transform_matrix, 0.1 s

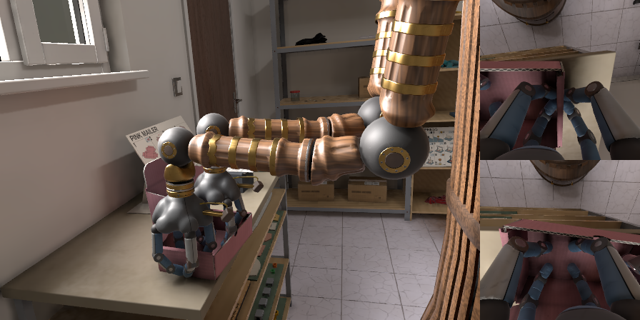R 538 -18 22, 5 2 -100, 68 73 5, 50, tips 0 -34 178, 36 0 179, 0 36 179, -36 0 179. L 561 138 16, 5 4 -100, -64 77 0, 12, tips 0 15 172, 18 -1 173, 2 -17 173, -12 2 171. Base. Camera 202 806 454, 29 -92 -25, -96 -28 -8
right matrix: -0.734 0.677 0.050 0.538 0.679 0.734 0.016 -0.018 -0.026 0.046 -0.999 0.022; gripper: 0.050; thumb: 0.000 -0.034 0.178; index: 0.036 0.000 0.179; middle: 0.000 0.036 0.179; ring: -0.036 0.000 0.179
left matrix: -0.770 -0.636 0.046 0.561 -0.635 0.772 0.037 0.138 -0.059 -0.001 -0.998 0.016; gripper: 0.012; thumb: 0.000 0.015 0.172; index: 0.018 -0.001 0.173; middle: 0.002 -0.017 0.173; ring: -0.012 0.002 0.171
base: 0.000 0.000 0.000

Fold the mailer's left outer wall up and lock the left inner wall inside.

right matrix: -0.733 0.677 0.063 0.538 0.679 0.734 0.011 -0.021 -0.038 0.051 -0.998 0.015; gripper: 0.057; thumb: 0.000 -0.041 0.181; index: 0.037 0.001 0.180; middle: 0.000 0.036 0.178
left matrix: -0.784 -0.614 0.089 0.565 -0.617 0.787 -0.014 0.145 -0.061 -0.066 -0.996 0.017; gripper: 0.000; index: 0.017 0.000 0.172; middle: 0.002 -0.016 0.172; ring: -0.012 0.002 0.170
